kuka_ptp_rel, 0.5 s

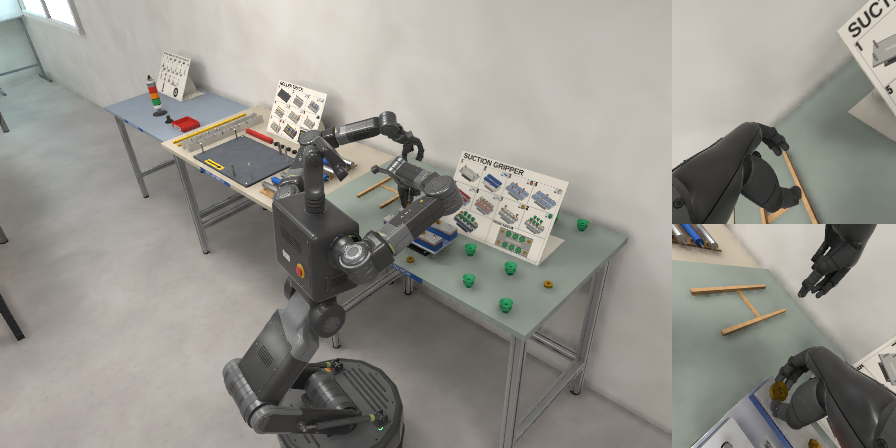R joints 116 5 -102 92 78 -61 65, 480 129 963, -4 -1 -100, 87 50 -4, 20, tips 15 27 124, 24 63 125, 6 61 125, -10 43 56, -22 42 51. L joints 111 46 -88 85 73 -77 46, 618 263 1043, 0 0 -100, -100 -9 0, 53, tips 15 -13 124, 23 -81 125, 7 -81 125, -10 -40 66, -21 -39 59. Torso joints 226. Base. Camera -577 -1288 2066, 39 74 -55, 85 -52 -11

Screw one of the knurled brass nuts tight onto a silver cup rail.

R: PTP_REL {A1 0.44, A2 -0.45, A3 0.42, A4 -0.91, A5 1.03, A6 -0.96, A7 -1.15}
R: GRIP(5.3)
L: PTP_REL {A1 0.02, A2 0.01, A3 -0.01, A4 0.07, A5 -0.01, A6 -0.02, A7 0.05}
